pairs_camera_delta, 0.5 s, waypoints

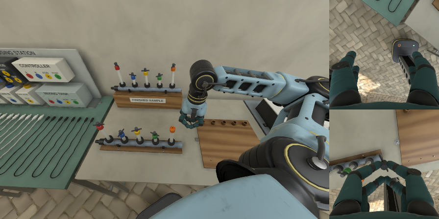R 107 56 473, 1 68 73, 97 18 -18, 7, tips 19 -12 130, 19 12 131, -19 6 128, -19 -6 128. L -463 236 219, 0 68 73, 87 -36 34, 112, tips 19 66 131, 19 -66 131, -19 -66 131, -19 66 131. Base. Head -29 47. Camera 1389, 0 -68 -73

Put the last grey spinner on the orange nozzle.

R: position x=-81 y=+8 z=-36 rotation rx=-0.3 ry=+4.9 rz=+5.2 grip=-7 thumb thumb_x=+0 thumb_y=+10 thumb_z=-4 index index_x=+0 index_y=-16 index_z=-8 middle middle_x=+0 middle_y=-9 middle_z=-5 ring ring_x=+0 ring_y=+9 ring_z=-5 | L: position x=+0 y=+0 z=+0 rotation rx=+0.1 ry=+0.0 rz=+0.0 | base forward=+0 left=-1 turn_left=+0.0 | head pan=+0.1 tilt=+0.0
